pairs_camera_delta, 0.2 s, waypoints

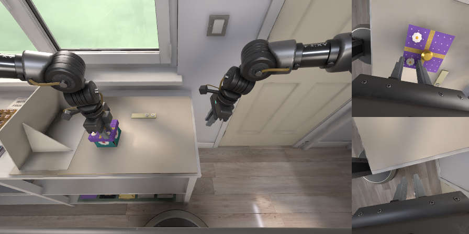R 136 17 601, -28 62 74, 1 -77 64, 18. L -282 63 597, 0 64 77, -2 -77 64, 30. Base. Head 0 50. Camera 603, 0 -64 -77

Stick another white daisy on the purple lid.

R: position x=+0 y=+0 z=+0 | L: position x=+2 y=-11 z=-11 rotation rx=-0.1 ry=+0.4 rz=+0.2 | head pan=-0.1 tilt=+0.0
